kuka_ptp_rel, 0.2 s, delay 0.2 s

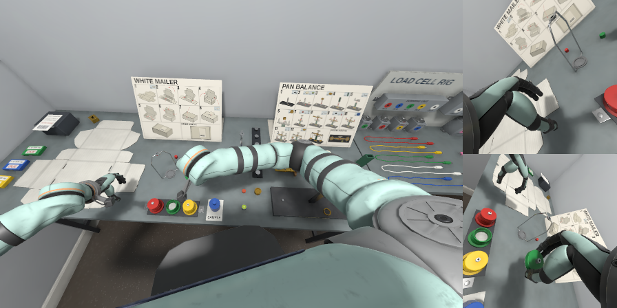R joints 55 21 -66 116 59 -110 90, 373 51 170, 5 -10 -99, 83 56 -1, 36, tips 12 15 104, 17 64 105, 3 63 105. L joints 19 74 -43 120 47 -58 72, 410 317 103, 0 0 -100, -100 10 0, 53, tips 12 -6 105, 18 -72 105, 3 -72 105. Torso joints 317. Base. Head -14 52. Camera 94 -17 656, 56 -15 -82, -24 -97 2

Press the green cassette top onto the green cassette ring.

R: PTP_REL {A1 -0.65, A2 -5.09, A3 -3.84, A4 -6.50, A5 -5.75, A6 6.46, A7 -2.81}
R: GRIP(21.2)
L: PTP_REL {A1 0.03, A2 -0.03, A3 -0.01, A4 0.04, A5 0.00, A6 -0.10, A7 0.05}
L: GRIP(53.4)
